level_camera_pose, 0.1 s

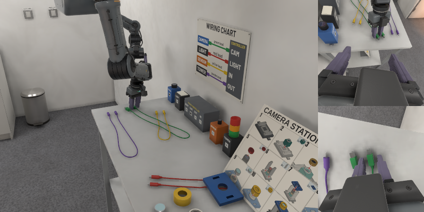R -142 666 1444, -15 98 16, 74 0 68, 30. L -134 504 1659, 11 56 -82, -99 0 -13, 94. Base. Camera 685, 0 42 91, 100 1 0
R465667611485598516574500568030 L467626665511556418401500487094 B500500500

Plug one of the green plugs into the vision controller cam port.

hold
